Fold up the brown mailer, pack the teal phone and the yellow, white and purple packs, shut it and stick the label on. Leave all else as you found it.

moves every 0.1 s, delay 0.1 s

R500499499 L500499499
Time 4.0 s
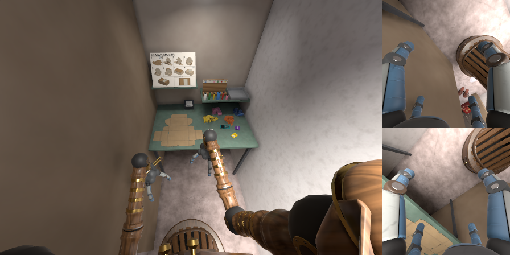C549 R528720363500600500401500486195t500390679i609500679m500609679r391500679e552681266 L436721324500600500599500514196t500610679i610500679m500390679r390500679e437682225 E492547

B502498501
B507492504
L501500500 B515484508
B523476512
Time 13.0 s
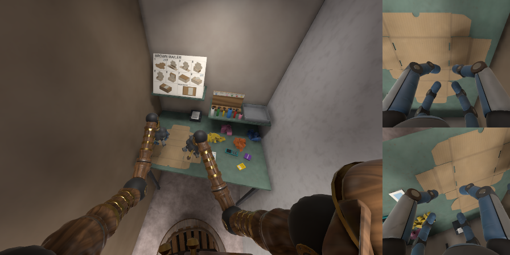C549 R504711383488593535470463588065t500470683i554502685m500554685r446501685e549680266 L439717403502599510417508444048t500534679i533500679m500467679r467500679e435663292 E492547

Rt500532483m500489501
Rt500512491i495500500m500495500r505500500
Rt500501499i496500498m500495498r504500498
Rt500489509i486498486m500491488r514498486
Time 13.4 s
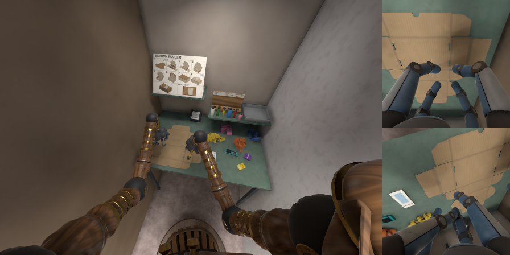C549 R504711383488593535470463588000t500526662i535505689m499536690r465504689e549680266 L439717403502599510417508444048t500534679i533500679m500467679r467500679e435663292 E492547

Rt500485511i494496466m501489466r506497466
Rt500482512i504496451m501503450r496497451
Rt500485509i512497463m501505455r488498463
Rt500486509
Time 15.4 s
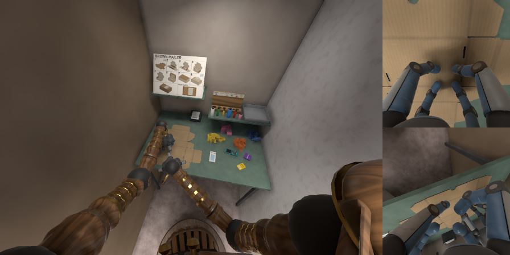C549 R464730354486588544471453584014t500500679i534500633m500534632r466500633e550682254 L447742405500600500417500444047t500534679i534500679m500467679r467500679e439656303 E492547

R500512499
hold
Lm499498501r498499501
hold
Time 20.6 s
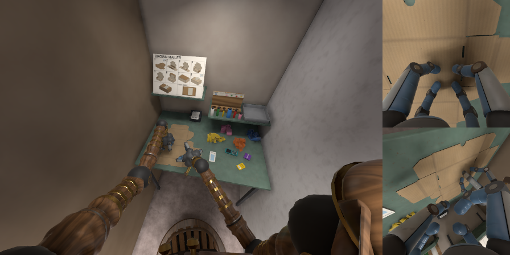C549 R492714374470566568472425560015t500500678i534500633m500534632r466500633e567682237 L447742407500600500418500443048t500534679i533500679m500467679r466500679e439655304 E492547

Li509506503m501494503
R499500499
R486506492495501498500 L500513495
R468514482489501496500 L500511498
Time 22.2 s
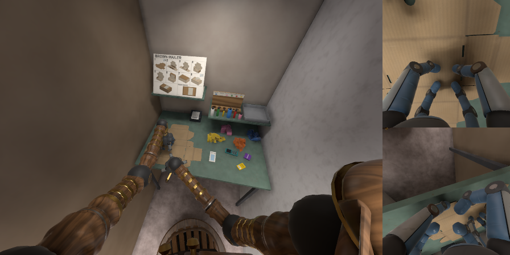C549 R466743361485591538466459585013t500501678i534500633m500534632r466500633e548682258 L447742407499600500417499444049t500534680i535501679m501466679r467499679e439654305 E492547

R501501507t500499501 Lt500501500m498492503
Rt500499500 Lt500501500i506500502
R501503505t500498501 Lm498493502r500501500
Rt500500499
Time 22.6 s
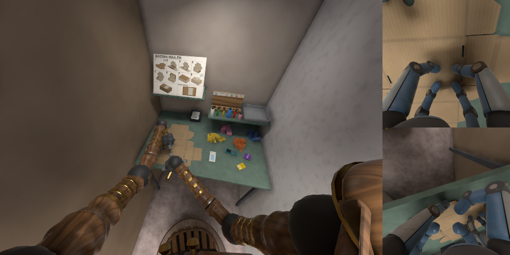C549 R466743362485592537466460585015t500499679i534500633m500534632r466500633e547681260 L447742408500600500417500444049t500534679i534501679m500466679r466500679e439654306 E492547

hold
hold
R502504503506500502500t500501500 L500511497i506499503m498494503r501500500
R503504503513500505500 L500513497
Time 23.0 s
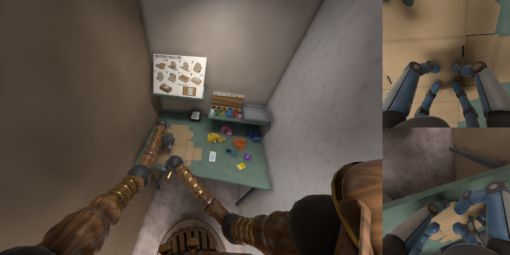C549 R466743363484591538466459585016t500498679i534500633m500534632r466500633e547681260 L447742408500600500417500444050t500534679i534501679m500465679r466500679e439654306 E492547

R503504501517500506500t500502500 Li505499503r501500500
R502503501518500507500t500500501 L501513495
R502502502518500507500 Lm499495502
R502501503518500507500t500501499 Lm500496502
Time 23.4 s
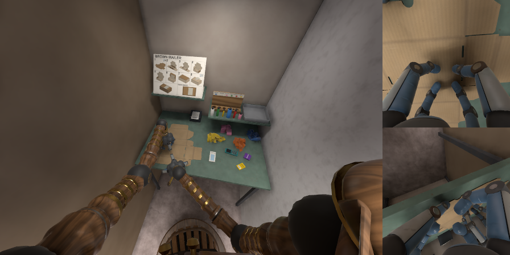C549 R467743363477578558471438572014t500500679i534500633m500534632r466500633e555683250 L447742409500600500417500444050t500534679i533500679m498465679r466500679e439653306 E492547

R501499502519500507500t500505497 Lt500501500
R500497502519500507500t500503498 Lm501496502
R499493502513500506500t500500499 Lm502497502
R498489503506499503500t500501499 Li507499503
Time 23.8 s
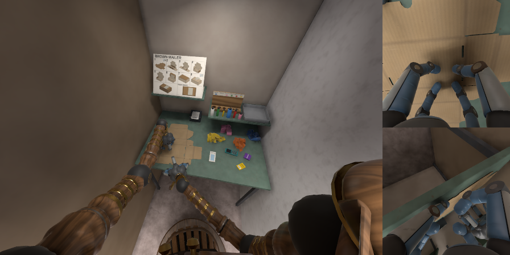C549 R467742363470559575478419555016t500498680i534500633m500534632r466500633e562682241 L447742409500600501417501444050t500534678i533500679m497465679r466501679e439653306 E492547

R499487505t500503498 Lm503497503
R499485507501500500500 Lt500500501i508499503m504497502r500499500
R499484510499500499500t500506497
R500482513497500499500 Lm505497502
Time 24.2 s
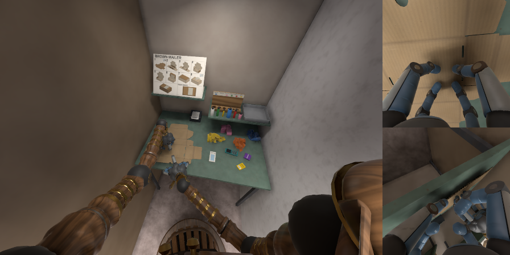C549 R467737364470558576478419554020t500494682i534500633m500534632r466500633e563682239 L447742408501600501417501444049t500534679i533500679m497465679r467500679e439654306 E492547

R500486512498500499500t500508496 Lt500501501m505498502
Rt500509495 Lm506499502
Rt500509495
Li508500503m507499502
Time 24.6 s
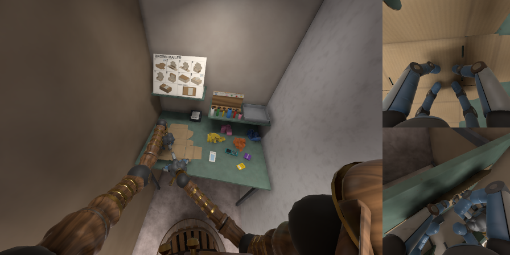C549 R468733367470561574477421556015t500499679i534500633m500534632r466500633e562682241 L447742408500600501417501444049t500534679i533500679m498465679r467500679e439654306 E492547

Li508499503
hold
Lm508499501
hold
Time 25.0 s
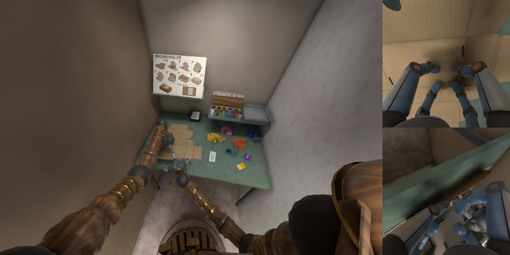C549 R468733367470561574477421556013t500501678i534500633m500534632r466500633e562682241 L447742408500600501418501443049t500534679i534500679m498465679r467500679e439654305 E492547

R500497506500499500500 L500514494i508499502m509499501
R502494512499497500500t500504498 L500515495m507499501
R503492518497497499500 L500515496
R502492521496499498500t500501500
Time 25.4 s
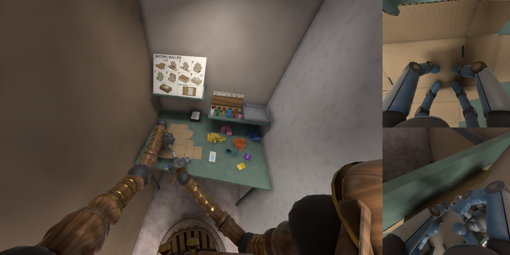C549 R468732370469562572475421557010t500504676i534500633m500534632r466500633e561682243 L447742409500600501418500443048t500533679i535500679m500466679r467500679e439653306 E492547

R502495524496500498500t500498501 Lm506499501
R503500525497500499500t500499501
R503502526t500498501 Li506499503
R503500525499500500500t500498501 Lm505498501
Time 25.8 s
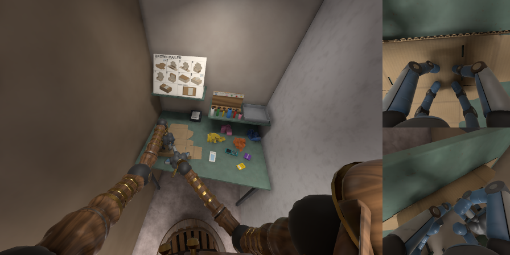C549 R469731379469566569473425561009t500505676i534500633m500534632r466500633e556683249 L447742409500600500418500443048t500533679i535500679m501466679r467500679e439653307 E492547

R503500522t500499500
R503502520t500497501 Lt500502501i505499503m504498501r499500500
R502503514t500498501
R501500510t500496502
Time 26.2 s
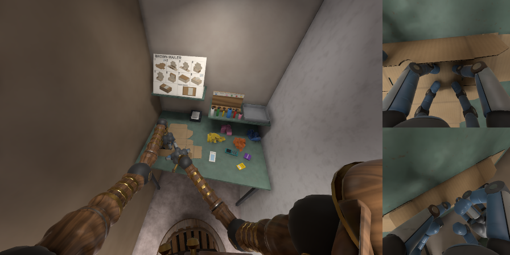C549 R470732387469567568473426561012t500503677i534500633m500534632r466500633e553682255 L447742409500600500418500443047t500534679i533498679m502467678r466500678e439652308 E492547

R500498500 L500515492
R499496488t500497502 Lt500501501i509503503m502497502
R498490479t500497502 Lr500500501
R498481478 Li509504503m502497502
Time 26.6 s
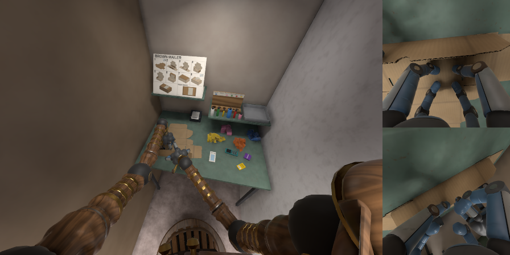C549 R470730383469567568473426561013t500501678i534500633m500534632r466500633e553682253 L447742409500600500418500443047t500534679i532497678m502467678r466500678e439652307 E492547

R505477484 Li510505503m502497502
R514476490500499500500
R527480497500497500500t500502499 Li510505504m501497502
R540484505500496500500
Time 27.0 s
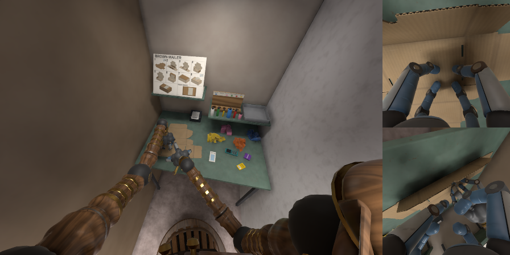C549 R474720377468567568473425561017t500497680i534500633m500534632r466500633e558683248 L447742409499600501418500443047t500534679i533499678m501467679r466500679e439653306 E492547

R547487509500495500500t500502499 Li509505504r500499501
R547488509500495500500 Lm501496502
R532492507
R512497503 Lm500496502
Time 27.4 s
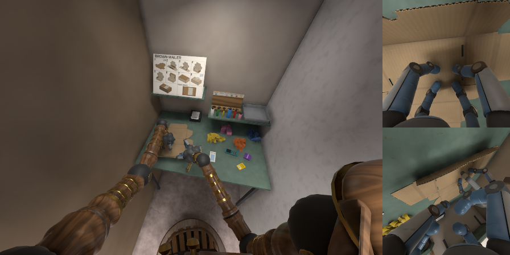C549 R493714381464567565469426559015t500499679i534500633m500534632r466500633e563682242 L447742409499600501418500443047t500534679i533499679m501467679r466500679e439653306 E492547

R501500500501500499500 Li510506503
Li510506504m500495502
R499500500500500500500t500496501i495500502m500495502r505500502
Rt500487505i494500502m500494502r506500502 Lm499495502
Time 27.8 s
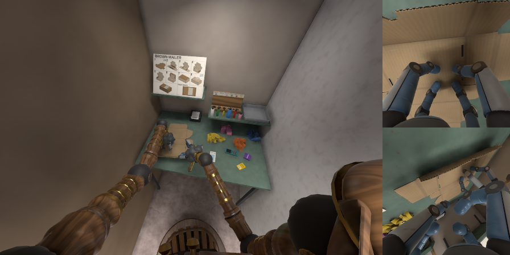C549 R495714381464567566468425558015t500499679i534500633m500534632r466500633e563682241 L447742409499600501418500443047t500534679i534499679m501467679r466500679e439653306 E492547

Rt500487505i494500502m500494502r506500502
Rt500487504i494500502m500494502r506500502 Li510506504
Rt500487503i494500502m500494502r506500502 Lr499499500
Rt500487503i493500502m500493502r507500502 Lt500502501
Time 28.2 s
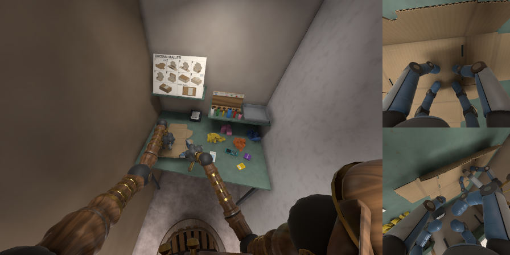C549 R495714381464567565468425558023t500483685i527500636m500526635r473500636e563682241 L447742409499600501418500443047t500534679i534499679m501467679r466500679e439653306 E492547

Rt500486502i493500501m500493501r507500501 Lm498494502
Rt500489501i493500501m500493501r507500501
Rt500495500i493500501m500493501r507500501 Li510507504r500498500
Rt500502498i493500501m500493501r507500501
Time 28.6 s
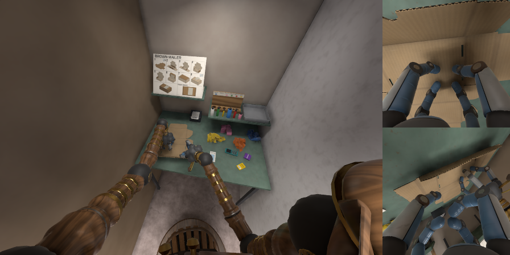C549 R495714381464567565468425558031t500467687i518500638m500518637r482500638e563682241 L447742409500600500417500444047t500534679i534499679m501467679r466500679e439653307 E492547

Rt500505498i493500501m500493501r507500501
Rt500505497i493500501m500493500r507500501
Rt500505497i493500500m500493500r507500500 Lm498493503
Rt500505497i493501500m500493500r507501500 Lt500501501i507506503m498496502
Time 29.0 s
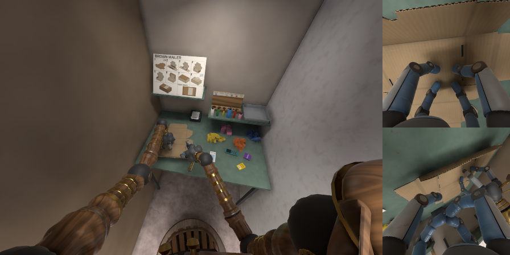C549 R495714381464567565468425558020t500473684i514499643m500512641r487499643e563682241 L447742409500600500417500444047t500534679i534499679m501467678r466500679e439652307 E492547

R500500503497504502500t500505497i493501500m500493500r507501500 L499506492500498499500t500494500i496502501m499505501r506500500
R501500509492509505500t500505496i493502500m500493500r507502500 L499494491500495499500t500488500i489501500m499511500r511500500
R502500512489511507500t500505496i493502500m500493500r507502500 L499481489501493500500t500493499i493499499m501507499r507501499
R502499512488512507500t500505496i493502500m500493500r507502500 L499469487503493500500t500487494i480499490m501520490r519501491
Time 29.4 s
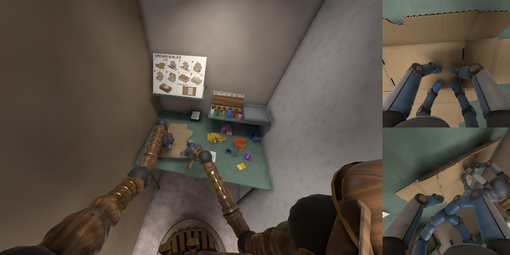C549 R495715383466570563478429567011t500479679i512498649m500511648r488498649e562682243 L447739406500600500420500440033t500525679i528501679m499473679r473499679e439655303 E492547

R502499511489512507500t500503498i493502500m500493500r507502500 L499470479505495499500t500478487i467499480m500532480r532501480
R502499510490511506500i493502500m500493500r507502500 L499474471507498498500t500500502i501499502m500499502r499500502
R502501510490510506500t500499501i493502500m500493500r507502500 L499478465508499497500t500505503i506499504m500494504r494500504
R502501512489511507500t500497502i493502500m500493500r507502500 L499481463510500497500t500494497i491499495m500510495r509499495
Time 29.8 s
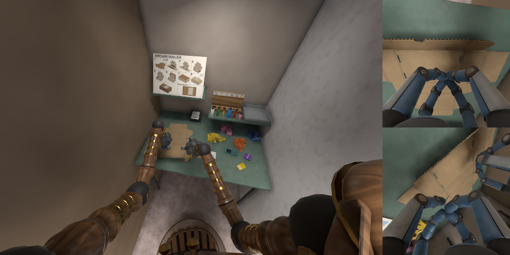C549 R496715388469576557498440580007t500483677i511498655m500509654r489498655e556682252 L447727396502599510424508435011t500516675i514500674m500486674r486500674e438666288 E492547

R503501513488512507500i493502500m500493500r507502500 L498487462513500497500t500502501i504500502m500497502r496500502
R503500513488512506500i493502500m500493500r507502500 L498495462515499497500t500496499i495500498m500505498r505500498
R502501512489512506500i493503500m500494500r507503500 L498501464517499498500t500501501i501500501m500499501r499500501
R502500513489512507500i494503500m500495501r506503500 L498504466518500498500t500505503i507500504m500494504r493500504
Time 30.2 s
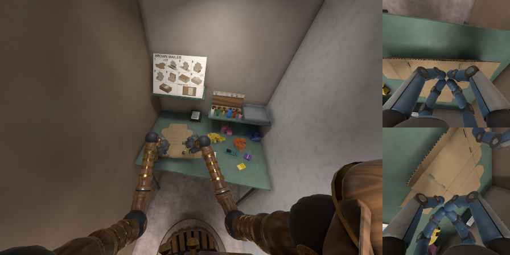C549 R498716394470582548519456588008t500480679i510497660m500509660r490497660e551681262 L446722381506595531426525438008t500515675i513500673m500487674r487500673e438678261 E492547

R503500513489512507500i495503501m500496502r504503501 L498508472516500498500t500508504i509500505m500491505r491500505
R504501512488512507500i497503502m500497502r503503502 L499513485512499499500i507500504r493500504
R503502513488511507500i498503502m500498502r502503502e486493524 L500516498507499499500t500502501i503500502m500496502
R502501514489511507500i499502503m500499503r501502502 L500517506
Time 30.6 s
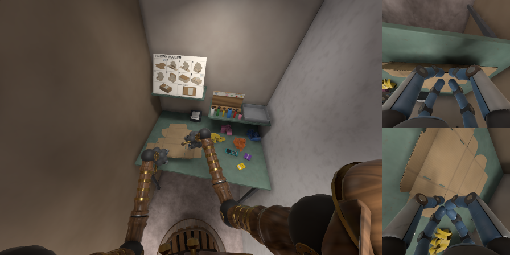C549 R499716400468587539539475588010t500480679i510498666m500510666r490498666e547679273 L446727373508586550427539444023t500522679i521500678m500479678r479500678e439682236 E492547

R502501513489512507500i500502503m500500503r500502503 L500517509
R504500512489512507500i501502503m500500503r500502503 L501516510
R503500512489512507500i502501503m500501503r499501503 L501512507
R504500512489512507500i502501504m500502503r498501503 L501505502
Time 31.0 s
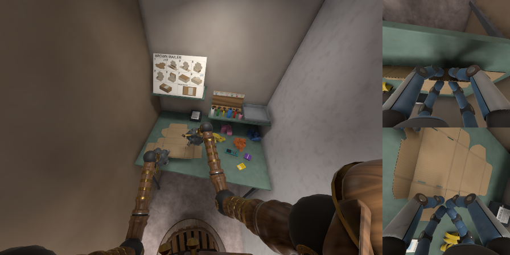C549 R500717405465589530557495582012t500480679i512499671m500512671r488499671e542675282 L446734377509586550427540444024t500522679i522500679m500478679r479500678e439682237 E492547

R503500509491509506500i502501503m500503504r497501504
R501499504495504503500i503500504m500503504r497501504
Ri504500504m500503504r497500504
Ri504500504m500504504r496500504
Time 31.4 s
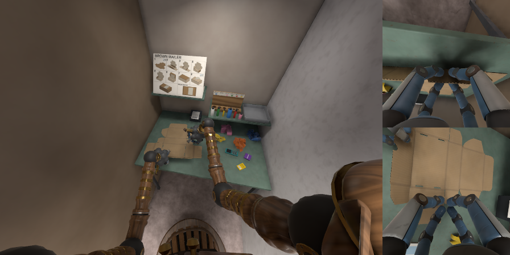C549 R500717409461589523565508575016t500480679i516500676m500516676r484500676e540672289 L446735377509586550427540444024t500522679i522500679m500478679r479500678e439682237 E492547

Ri503500502
Rm500502501
Lt500498500i498500500m500502500r501500501
Lt500495500i495500500m500505500r504500501
Lt500495500m500505500
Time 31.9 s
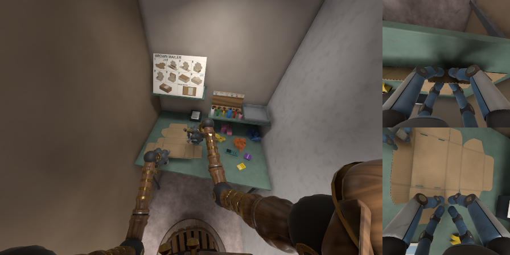C549 R500717409461589524565508576020t500480679i520500679m500520679r481500679e540672290 L446735377509586550427540444022t500521679i521500679m500479679r479501679e439682238 E492547

Lt500495500i495500500m500506500r506499500
Lt500495500i495500500m500506500r506499500
Lt500495500i495500500m500506500r506500500
Lt500495500i494500499m500506499r507500499
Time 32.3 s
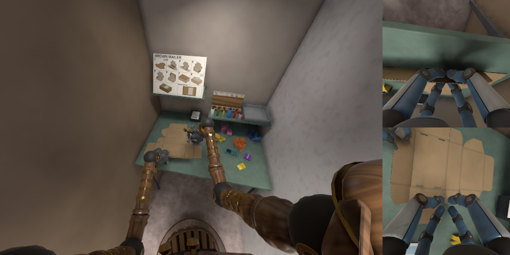C549 R500717409462589524565508576020t500480679i520500679m500520679r481500679e540672290 L446735377509586550427540444009t500514679i515500679m500486680r485500680e439682238 E492547

Lt500496497i493500496m500507496r508500495
Lt500486490i478499485m500522485r523500484
Lt500476482i466499473m500535472r535501472
Lt500473481i463499470m500538469r538501469
hold
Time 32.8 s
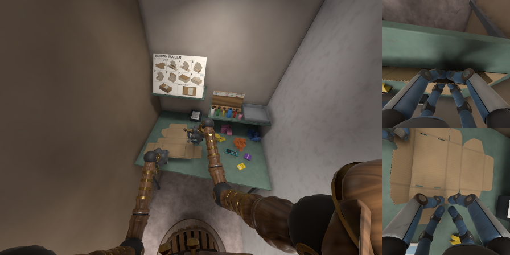C549 R500718409462589524565508576020t500480679i520500679m500520679r481500679e540672290 L446735377509586550427540444003t500511678i511501678m500489678r489499678e439682237 E492547

Lt500475482i465498472
Lm501537470
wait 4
R499500499500501500500 L500498499
R491505500496505501500 L500494498
R481510501491510502500 L499489496500501500500
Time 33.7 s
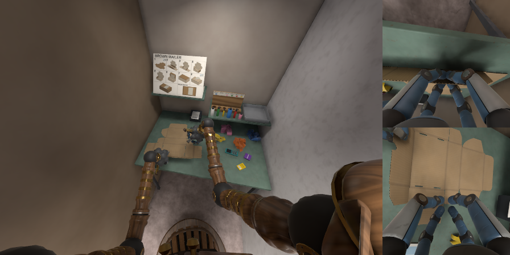C549 R500718409462589523566509574020t500480679i520500679m500520679r481500679e539672290 L446734377509586550427540444002t500511677i511501677m499489678r489499678e439682238 E492547

R476511503488512503500 L495491487500505500500
R476512503488512503500 L491495477500508500500r537502470
R477516501489511502500 L490499473500509500500
R479520500490510502500 L491501475500509500500
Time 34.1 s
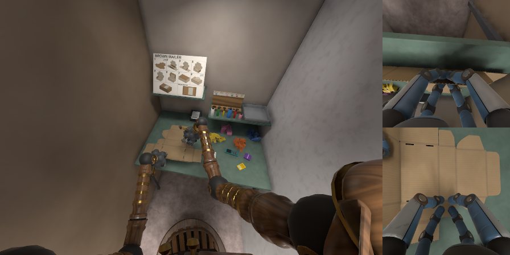C549 R489724410461591514577524559020t500480679i520500679m500520679r481500679e534668296 L444731370512586550423540451002t500511677i511501677m499489678r489499678e439682233 E492547

R488525500494506502500 L494506484
R496528500498503501500 L498510493500502500500
R501525500 L501507498
R502519500
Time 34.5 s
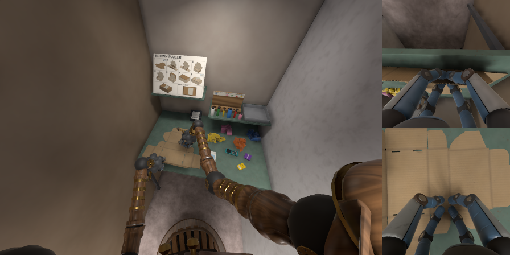C549 R484736410460591509581530550020t500480679i520500679m500520679r481500679e531665301 L442734365516586549419540456002t500511677i511501677m499489678r489499678e440682227 E492547

R501514499
R500511498 L500499499
R500508497r498501501 Li465497473r537503471
R500507498m498505503r494503503 L500500500
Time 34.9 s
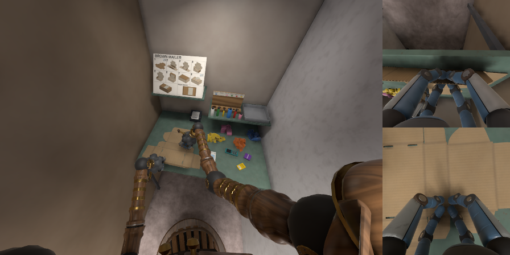C549 R485741411460591510581530550017t500480679i520500679m502517677r484498677e531664302 L441735365516586549419540456002t500511677i511501677m499489678r489499678e439682227 E492547

Rm496508505r490505504
Rm494509505r486507506
Rm493512505r485509506
Rm493514506r485511506
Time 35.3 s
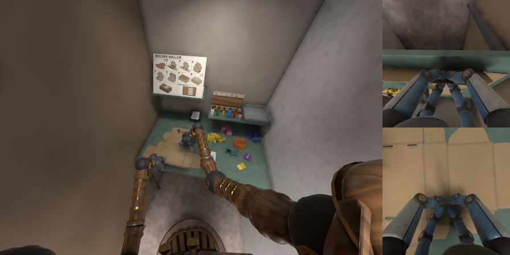C549 R485741411460591510581530550017t500480679i520500679m500516677r482498677e531664302 L441735365516586549419540456002t500511677i511501677m499489678r489499678e439682227 E492547

hold
L500499501
hold
L500499500
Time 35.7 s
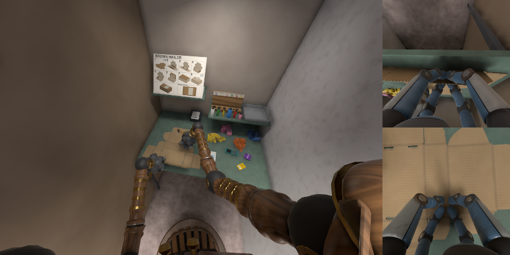C549 R484740412460591510581530550019t500480679i520500679m498518678r480500678e531664303 L442735366516586549419540456002t500511677i511501677m499489678r489499678e439683228 E492547

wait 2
L501488503497500501500
L502476508493500502500
L503468514490501502500
L505463519489501502500i466496473r537504471
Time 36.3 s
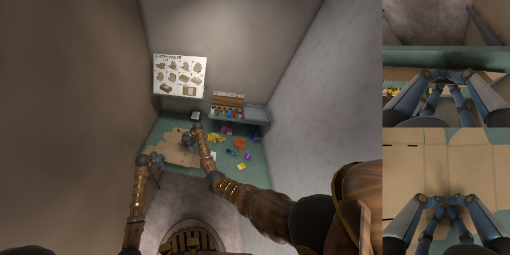C549 R484740412460591510581530550019t500480679i520500679m498518678r480500678e531664303 L442730367515588545419537454002t500511677i511501677m499489678r489499678e439682233 E492547

L507462525488501503500
L508464529487501503500
R502510496 L510467533487501502500
L511471537488501502500
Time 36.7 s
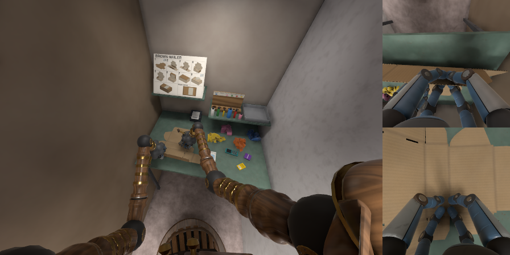C549 R484740412460591510582530550020t500480679i520500679m498519678r481501678e531664303 L443715377511595528417524450002t500511677i511502677m499490678r489499678e437679258 E492547

Rm502501501r500499501 L512475540489501503500
R502509496499499500500m504501502r499497502 L513480541489501503500i466494473m502537470r538505470
Rm504503503r499497502 L513486542489500503500
Rm501507504r495499504 L512491539490500502500
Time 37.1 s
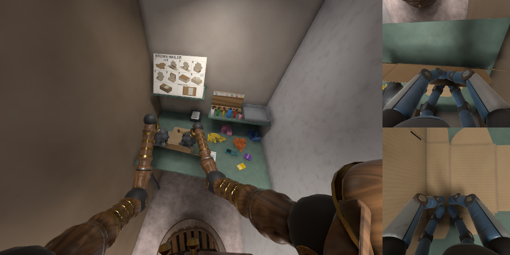C549 R485741411461591510582530550017t500480679i520500679m502516677r484499677e531664302 L447704392507599509416511448002t500511677i511502677m499489678r488499678e437667287 E492547

Rm498512506r491501505 L508496524495500501500
Rm494516507r486503506 L503501504501500500500t499475482i466492473m503538469r538505469
L498507482507499499500
L494511465511499498500
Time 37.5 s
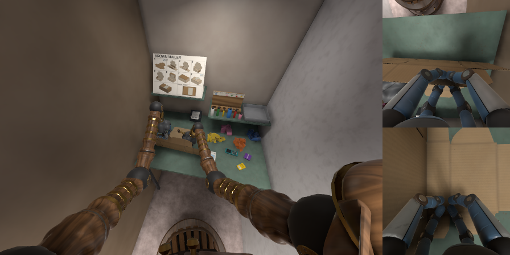C549 R485741411460591510581530550015t500480679i520500679m502515677r484498677e531664301 L449701401505600498415503447002t500511677i511502677m499489678r488499678e438656301 E492547

L492516457513499497500
R500508496 L493521458513499496500
L494525460513499497500
L495529463513499497500
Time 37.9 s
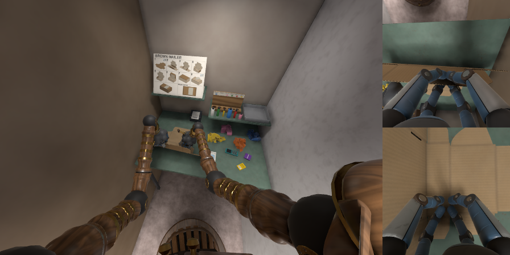C549 R485741411460591510581530550017t500480679i520500679m500517678r483500678e532664302 L446706386509598516416516448002t500511677i511502677m499490678r489499678e437672277 E492547

R503499494501500501500 L495530468512499497500
R506485489503499501500 L496529474510500497500
R509473487504499501500m499501500r499500500 L497529477510500498500
R510466487505499502500m502493496r506499497 L497530478511499498500
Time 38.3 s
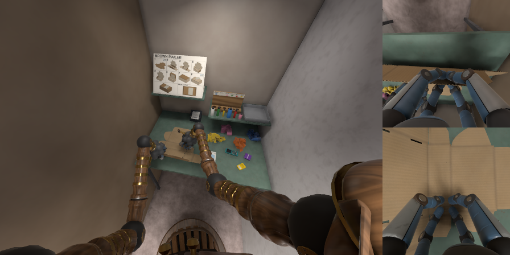C549 R486738409460591512581529551027t500480679i520500679m498527683r474501682e533667298 L443718373513594532417528451002t500510677i511501677m499489678r489499678e438681250 E492547

R514466485507498503500 L497531481511499497500t499476483i467492474r537506470
R519468482508496504500 L498532485510499498500
R524471480509495504500 L498524490507499499500
R528474479509495505500 L500511495
